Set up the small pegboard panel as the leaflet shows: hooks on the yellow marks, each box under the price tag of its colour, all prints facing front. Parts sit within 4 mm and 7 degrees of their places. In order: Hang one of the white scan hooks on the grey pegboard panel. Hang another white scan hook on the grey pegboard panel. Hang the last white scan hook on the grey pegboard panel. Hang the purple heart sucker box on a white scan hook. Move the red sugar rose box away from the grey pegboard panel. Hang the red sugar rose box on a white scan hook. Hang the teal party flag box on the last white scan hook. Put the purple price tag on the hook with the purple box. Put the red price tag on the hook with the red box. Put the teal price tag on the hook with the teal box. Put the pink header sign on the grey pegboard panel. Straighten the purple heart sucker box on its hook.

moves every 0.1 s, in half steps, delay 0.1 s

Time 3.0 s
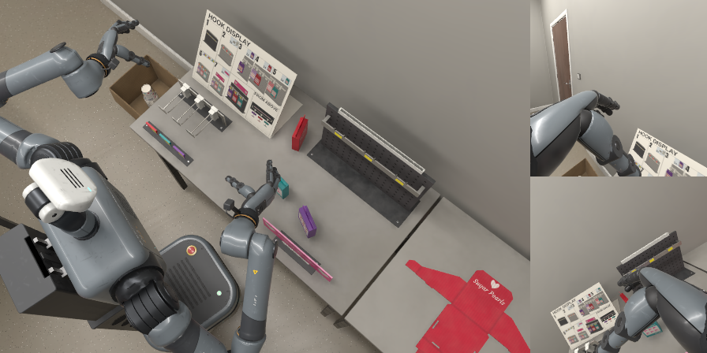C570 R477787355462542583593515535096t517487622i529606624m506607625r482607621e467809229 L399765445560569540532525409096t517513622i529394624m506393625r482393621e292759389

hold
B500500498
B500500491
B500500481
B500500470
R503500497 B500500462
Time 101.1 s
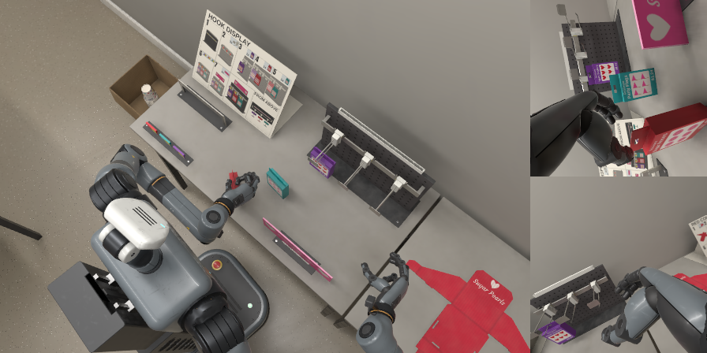C570 R561807299472552581596508528061t517507624i527585625m506584625r487540567e489820202 L463855377482554582403503477054t517488624i527418625m506418625r487460566e376830384

R428526573513496502500i500499500m500498500e473534518 L512452593508486493500
R427526571514496501500t500514499i500494500m500493499r500500498e469532519 L509450593506486492500
R424528568514496501500t499500500i500499500m500499500r500500499e463530519 L506448593505484490500
R419530565514496501500t500499500i500501500m500502500e458530518 L505446591506484489500
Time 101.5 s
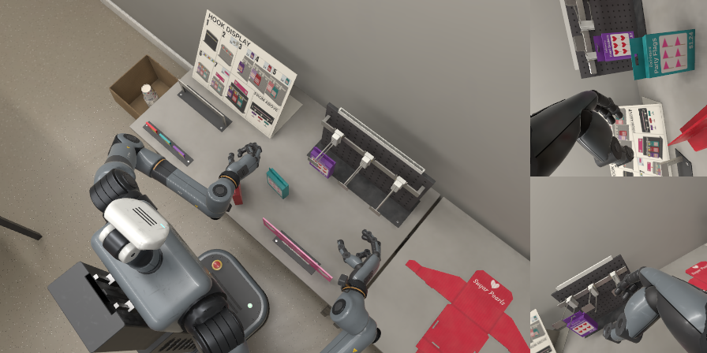C570 R546813316468543584595508531051t517513624i527581625m506580624r487540567e483826206 L465845398476551582406509467054t517488624i527418625m506418625r487460567e375824391

R416532559513496500500t500495500r500500501e451530516 L502448585506486489500
R414534556514496498500 L502452575505486490500
R413536552514498498500 L502462557503490492500
R411536547514498498500 L500474540503494495500
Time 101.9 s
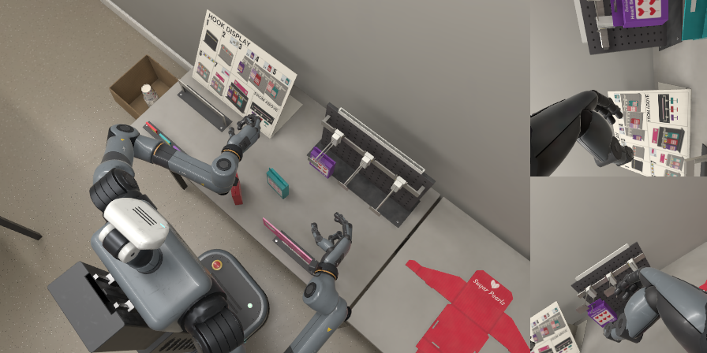C570 R528820329466535587594504535054t517512624i527582625m506582624r487540567e473833210 L466834416470551581411517457054t517488624i527418625m506418625r487460567e375818395

R412538545515498495500e440512510 L498482525502496496500
R409540542515498495500e440508507 L500484518502496496500
R408542537513500497500 L499480527502496496500
R408542534513500500500e484490487 L498472544503494495500
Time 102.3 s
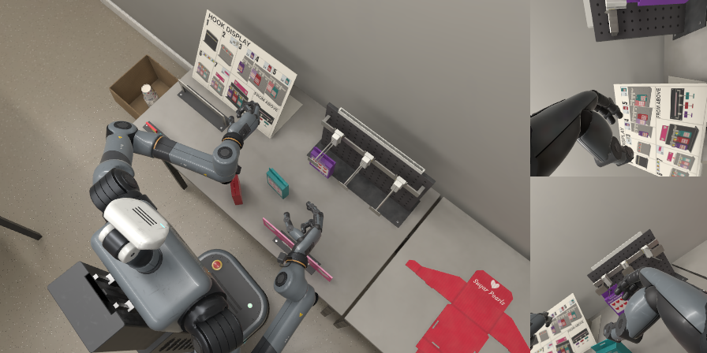C570 R509829340466526590593498536054t517512624i527582625m506582624r487540567e459835212 L466829423468551580414520453054t517488624i527418625m506418625r487460567e375816397

R407546533513502500500e513488481 L497464558505492490500
R409550529511502498500 L498458565505490488500
R409550526511502498500 L497460561504492489500
R410552525511504498500e506508513 L496470548503496492500
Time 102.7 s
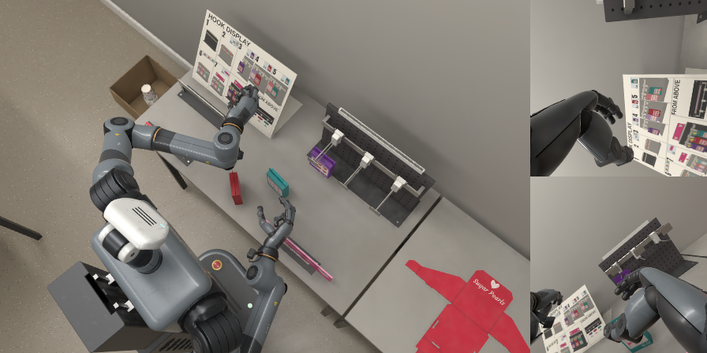C570 R489839347468518593594493533054t517512624i527582625m506582624r487540567e458834210 L465822435467550580419527449054t517488624i527418625m506418625r487460567e374813399

R410558522511506501500e499514520 L498482528503498495500
R414564519510508502500e487518527 L499492511
R422566517507508502500
R432570513504510505500
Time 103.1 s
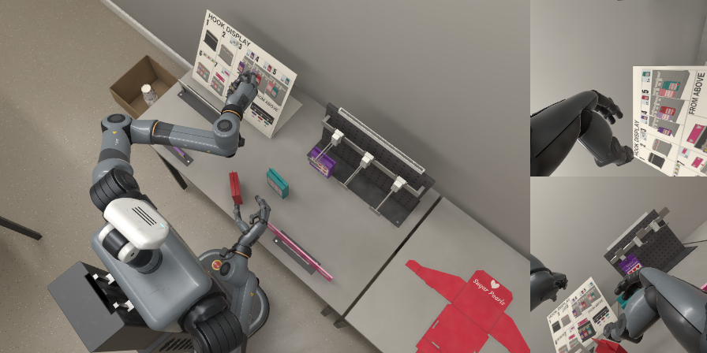C570 R470852352474511596596491527054t517512624i527582625m506582624r487540567e456837214 L465818442467551580421531447054t517488624i527418625m506418625r487460567e373811400

R451566511502510506500e482516534
R468556506501508504500e492514528
R485540505498506504500
R494528502498504504500
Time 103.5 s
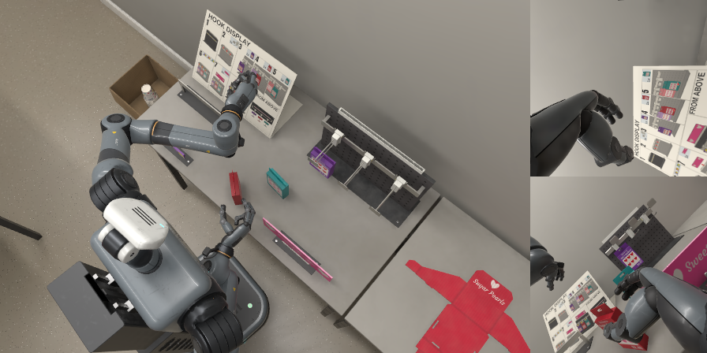C570 R459866355481508598598493520054t517512624i527582625m506582624r487540567e452840221 L465818442467550580421532448054t517488624i527418625m506418625r487460567e373811400

R497526500498504504500
R500536500497504505500
R504540502497506505500
R507538502497506505500
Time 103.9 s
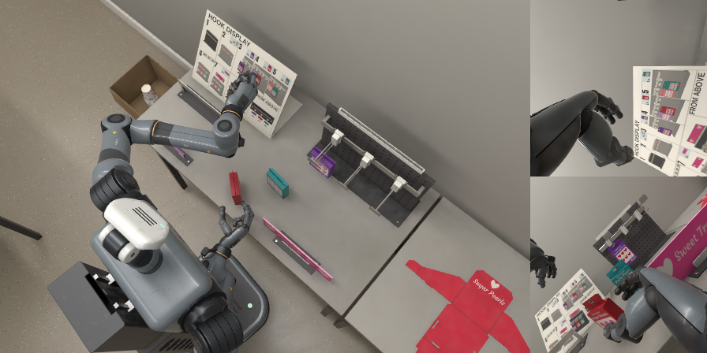C570 R459873355484509598599497517054t517512624i527582625m506582624r487540567e451841224 L465818441467550580421532448054t517488624i527418625m506418625r487460567e373811400

R506528500495504504500
R504514499497502503500
R502504499
hold
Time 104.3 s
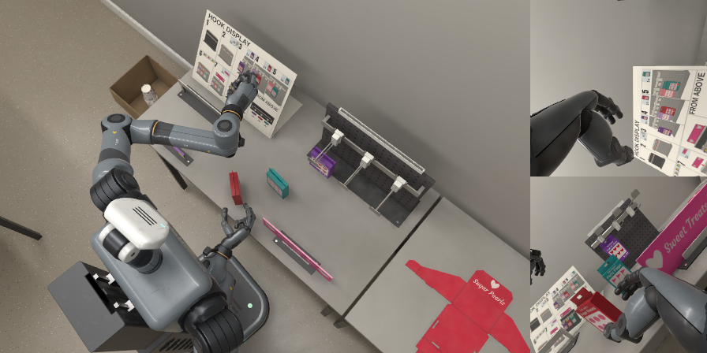C570 R460879355487510599599500513054t517512624i527582625m506582624r487540567e450842226 L465818442467550580421532448054t517488624i527418625m506418625r487460567e373811400

hold
R506506513
R511510528
R510510536
